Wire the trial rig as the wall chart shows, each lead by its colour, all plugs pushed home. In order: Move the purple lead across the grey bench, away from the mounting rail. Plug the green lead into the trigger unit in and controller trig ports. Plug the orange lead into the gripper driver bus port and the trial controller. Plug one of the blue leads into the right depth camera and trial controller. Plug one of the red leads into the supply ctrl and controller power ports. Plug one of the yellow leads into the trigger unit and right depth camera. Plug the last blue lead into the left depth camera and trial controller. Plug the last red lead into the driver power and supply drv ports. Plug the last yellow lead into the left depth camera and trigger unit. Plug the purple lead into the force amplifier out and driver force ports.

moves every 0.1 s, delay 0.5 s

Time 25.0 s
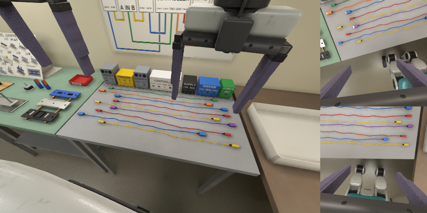C546 R526546303500600500595500468128e588511275 L443534321500600500595500468128e391480268 E519546

hold
B500500503
B499500511
B498500523
B498500534
R499500500 L499500499 B497500544
L499500500 B497500553
R499500500 B496500561
L499500500 B496500568
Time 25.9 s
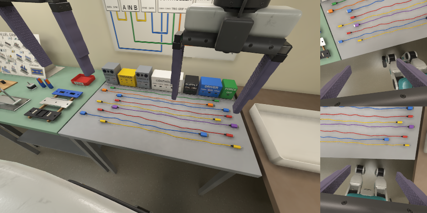C546 R526546303500600500595500468128e588511275 L442534321500600500595500468128e390480268 E519546

B495499573
B495499575
L500500499 B495500576
B495500577
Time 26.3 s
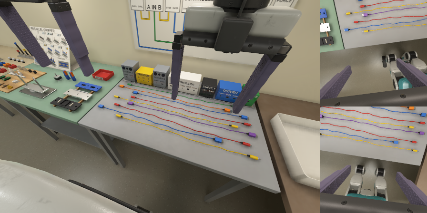C546 R526546303500600500595500468128e588511276 L442534321500600500595500468128e390481268 E519546

R499500500 B495500575
B495499571
B496499565
R501500500 B497500558
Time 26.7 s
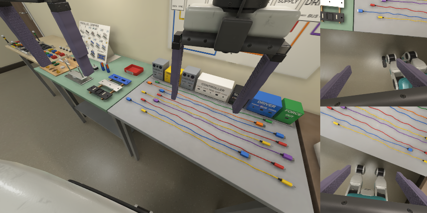C546 R526546303500600500595500468128e590512273 L442534321500600500595500468128e392481271 E519546

B497500550
B497500541
L501499500 B498500530
R501500500 B499500519
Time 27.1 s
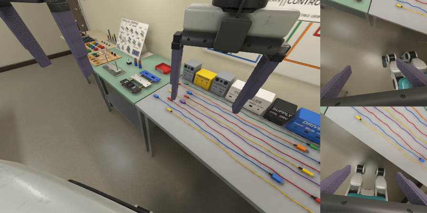C546 R526546303500600500595500468128e590511274 L442534321500600500595500468128e392481271 E519546

B500500508
R501500500 L501500501 B507500501
L501500500 B519500497
B534500494
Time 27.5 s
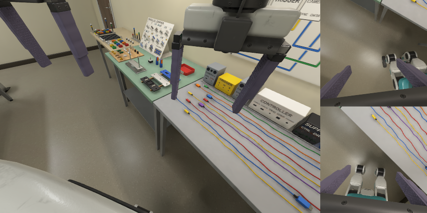C546 R526546303500600500595500468128e589511275 L442534321500600500595500468128e391481269 E519546

B546500493
B555500492
B558499492
B556499492
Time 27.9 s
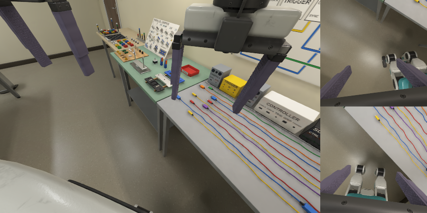C545 R526546303500600500595500468128e588512275 L443534321500600501595500468128e390481268 E519546

B551500492
B542500493
B529500496
B514500498
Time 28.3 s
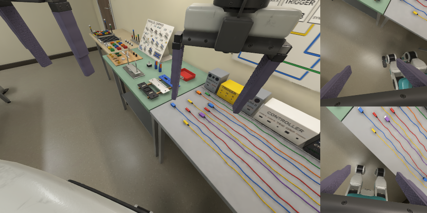C545 R526546303500600500595500468128e587511273 L443534321500600500595500468128e389481265 E519546

B503500495
B499500486
B500500472
R502501501 L502501502 B501500459
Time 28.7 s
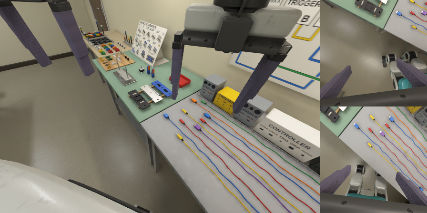C546 R526546303500600500595500468128e587511273 L442534321500600500595500468128e390480266 E519546

B502500447
R501500499 B502500438
B502500432
L501500500 B502500428
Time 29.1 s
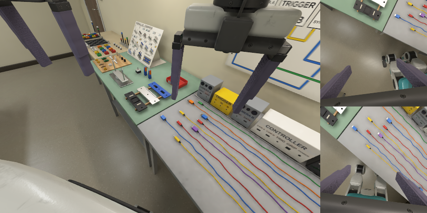C545 R526546303500600500595500468128e588512276 L443534321500600500595500468128e391481268 E519546

B502500427
B502500429
B501500434
B501500442
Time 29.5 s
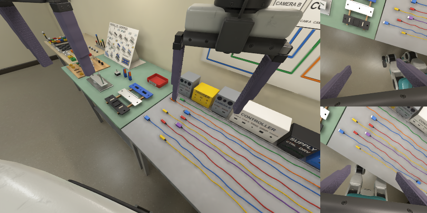C546 R527546303500600500595500468128e587512278 L443534321500600500595500468128e389480266 E519546

B501500452
L499500500 B501500463
B501500476
B500500490
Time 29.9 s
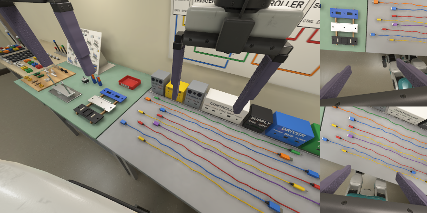C546 R527546303500600500595500468128e587512278 L443534321500600500595500468128e390480266 E519546

R499500501 L498500499
hold
hold
R500500500
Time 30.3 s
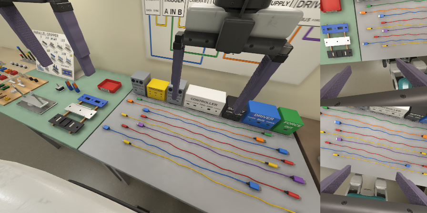C546 R527546303500600500595500468128e588512275 L443534321500600500595500468128e391480268 E519546

hold
hold
hold
E499500
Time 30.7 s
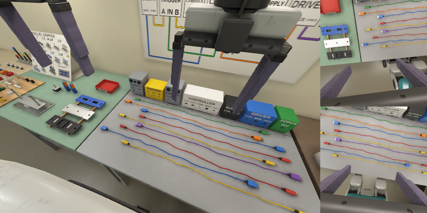C545 R527546303500600500595500468128e588512276 L442534321500600500595500468128e391481268 E519546

E484502
E459505
E436508
E429509
E446507
hold
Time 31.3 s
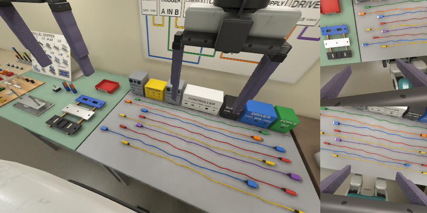C546 R526546303500600500595500469128e588511276 L442534321500600500595500469128e390481268 E519546

hold
hold
hold
hold
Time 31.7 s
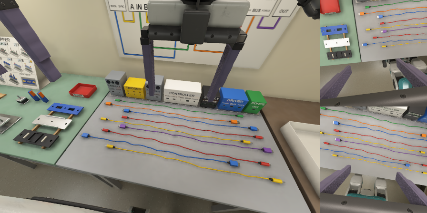C547 R510546307500600500599500490128e576511294 L424534306500600500600500490128e385480243 E506547

hold
R506503501501501500500e508496498
R513507503502502500500e518492495
R522512506503503500500e529490491
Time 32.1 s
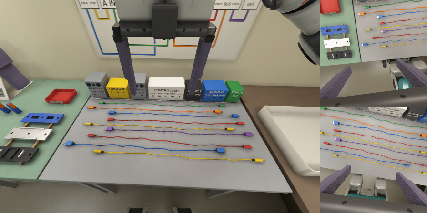C548 R502546308500600500600500501128e570511302 L417534298500600500600500501128e385480231 E500548

R531516508504504499500e537489487
R539520510505505499500e544488482
R543522510506506499500e546494480
R545523511506506499500e543506482
R545524512506506499500e540514483
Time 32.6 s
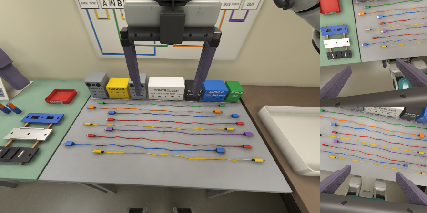C548 R508549310500600503600500498128e577508300 L417534298500600500600500501128e385480231 E500548

R545524511506506499500e539517481
R545524511507506499500e536517479
R545524511507506498500
R544523511506506498500
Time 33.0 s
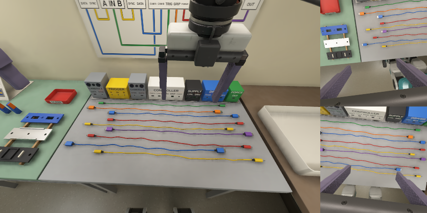C548 R523557314502599511600499490128e592505294 L417534298500600500600500501128e385480231 E500548

R541521510506506499500
R536519509505505499500
R525513506503503499500
R514507504502502499500
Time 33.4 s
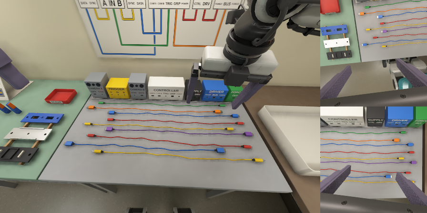C548 R543568319504598521598500481128e610512285 L417533298500600500600500501128e385480231 E500548

R509504502502501499500
R506503501501501499500
R503502501
hold
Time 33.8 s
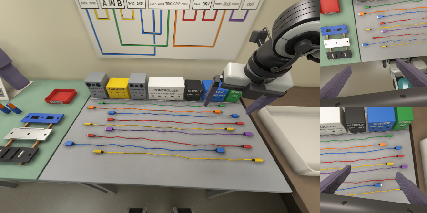C548 R561577323507596528596500473128e624521273 L417534298500600500600500501128e384480231 E500548

R500500500
hold
hold
hold
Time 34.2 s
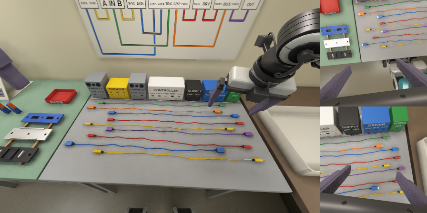C548 R564579324509595530596500472128e625522271 L417534298500600500600500501128e385480231 E500548

L500502502501500499500
L501504505502499498500
L502506507503499497500
L502508508504499495500
L503509511505499494500
L503511513506498493500e492509497
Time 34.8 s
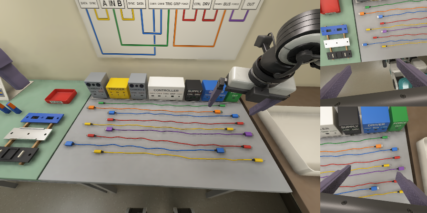C548 R564579324509595529596500472128e625522271 L417534298500600500600500501128e385480231 E500548

L505512515507498492500
L507512517508498491500
L509513519508497490500e489517498
L510513521509497489500e489518497
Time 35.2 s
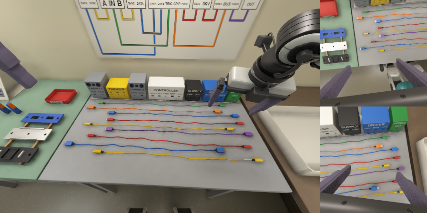C548 R564579324509595529596500472128e625522271 L418537302507600507600493502128e381484231 E500548

L513512522510497488500e487521497
L516511523511497486500e486524498
L518510523511497484500e485528498
L521508524512497483500e486530498
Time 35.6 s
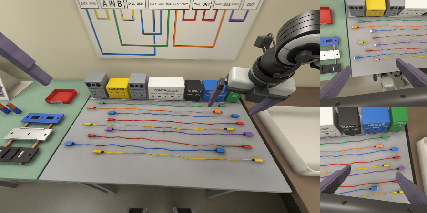C548 R564579324509595529596500472128e625522271 L420542308518597517598481504128e378488230 E500548

L524505524513496482500e487533499
L527500523513496481500e488535500
L529496522513497480500e489536501
L531491521514497478500e491539503
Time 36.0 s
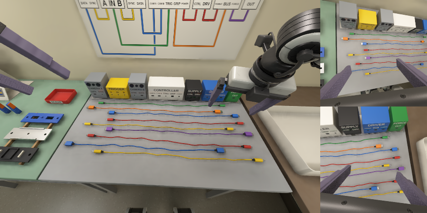C548 R564578324509595529596500472128e625522271 L427547318536588532592461504128e372497229 E500548

L531486520515497478500e493541505
L529479518517497478500e495541505
L526474518519497480500e498541506
L521467518524497484500e500537510
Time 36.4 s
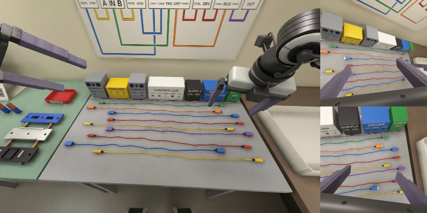C548 R564579324509595529596500472128e625522271 L439548330558564551575434497128e366514229 E500548

L512465517531496491500e503531510
L504463516536495500500e503524510
L499466512538494509500e503514510
L496470509539493517500e503507507
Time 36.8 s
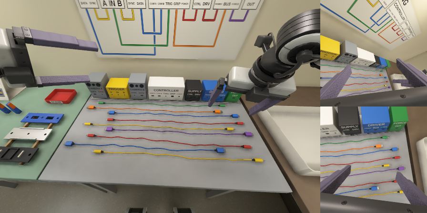C548 R564579324509595529596500472128e625522271 L451541337570532564554417483128e364528231 E500548

L495475505538492521500e502502505
L497478501538492524500e500499504
L499482497538492526500e501497505
L503486493538493527500e501497505
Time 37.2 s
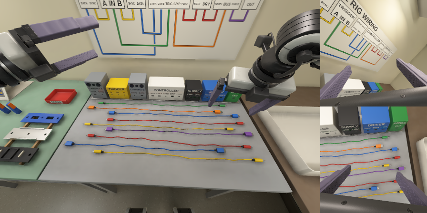C548 R564579324509595529596500472128e625522271 L455526344568493573550431448128e364542235 E500548

L508491489538494528500e501497505
L511496486538495528500e501497505
L515502483537497528500e500497504
L517510481536499529500e501497505
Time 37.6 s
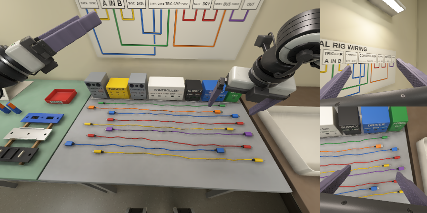C548 R564579324509595530596500472128e625522271 L454514345566470569572499431128e365543239 E500548

L518517479536500529500e500496503
L518525478536502529500e500497503
L518531477535504529500e501497505
L518537477535506529500e501497506
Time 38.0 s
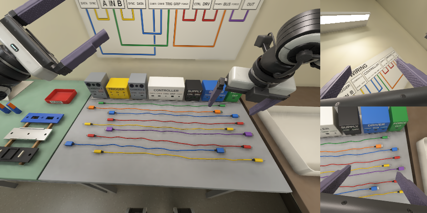C548 R564579324509595529596500472128e625522271 L459512339576465555562564455128e365542241 E500548

L517540476535509529500e501498507
L515543475535511529500e502497509
L514546474536514529500e502495511
L513547473537518528500e503497514
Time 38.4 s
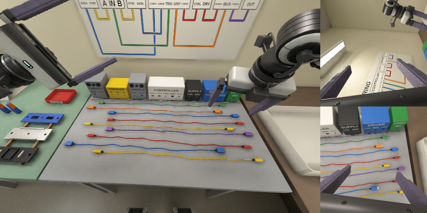C548 R564579324509595529596500472128e625522271 L466521331589475538529596495128e365541242 E500548

L511546473537521526500e505496518
L507546475537524525500e506494520
L503544478537526525500e507494521
L498542482536528525500e507493521
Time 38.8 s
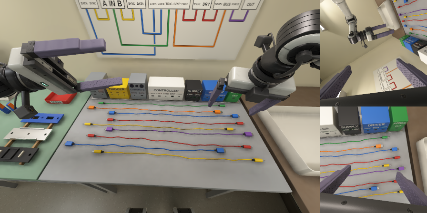C548 R564579324509595529596500472128e625522271 L474542318599506515487584553128e366539246 E500548

L493539488535529524500e508489522
L487535495533529523500e508487522
L483530501531529523500e510486520
L479525506528528523500e510486519
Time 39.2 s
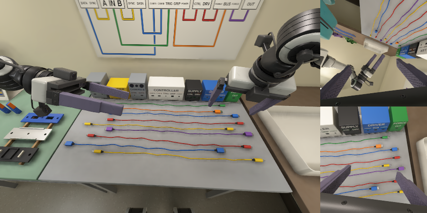C548 R564579324509595529596500472128e625522271 L477559309593537496487541590128e367538251 E500548

L477520511526527522500e511483517
L475515515523525522500e510484515
L474509519521522521500e509485512
L475504521519520520500e509482510
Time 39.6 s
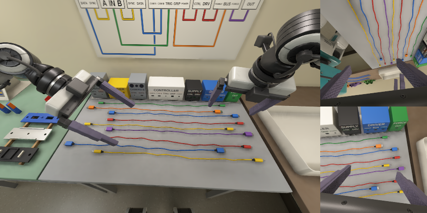C548 R564579324509595529596500472128e625522271 L473576304569571489525491596128e371534260 E500548

L476501520516519519500e509483509
L478497520514517518500e508486508
L480494519513514517500e507489507
L483493517511512515500e507489506
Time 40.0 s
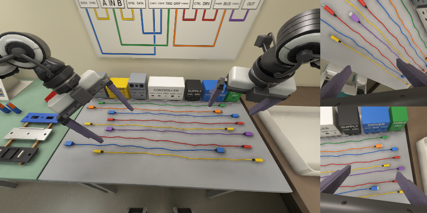C548 R564579324509595529596500472128e625522271 L463584310538592499566474570128e375527267 E500548

L485492515509510513500e506489504
L487492513507508511500e505490503
L490493510506506509500
L493494508504504507500
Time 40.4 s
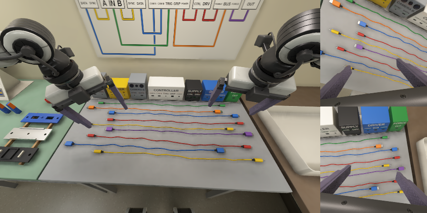C548 R564579324509595529596500472128e625522271 L451583320510598517590484540128e379519272 E500548

L495496505502503504500
L497498503501502502500
hold
hold
